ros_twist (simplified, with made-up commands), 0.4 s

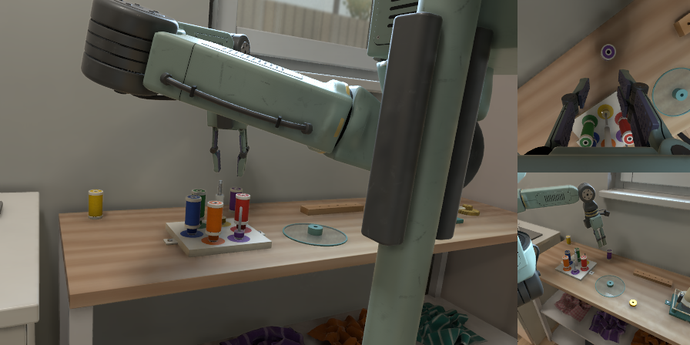R 701 36 124, 20 -17 -97, -57 -82 2, 42. Base. Camera -125 406 280, 87 -47 -18, -46 -88 9

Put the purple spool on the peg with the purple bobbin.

twist: {linear: {x: 0.081, y: -0.082, z: -0.068}, angular: {x: -0.02, y: -0.09, z: -0.35}}
gripper: {position: 0.042}
cmd_vel: {linear: {x: 0.000, y: 0.000}, angular: {z: 0.000}}
